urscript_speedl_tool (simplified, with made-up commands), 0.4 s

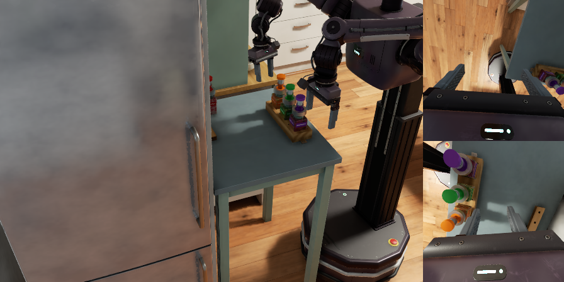R 181 932 1642, 10 99 -14, -80 0 -60, 52. L 321 864 1261, 0 100 0, -42 0 91, 110. Base. Camera 2058, -2 60 80, 100 3 0

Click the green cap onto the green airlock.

halt
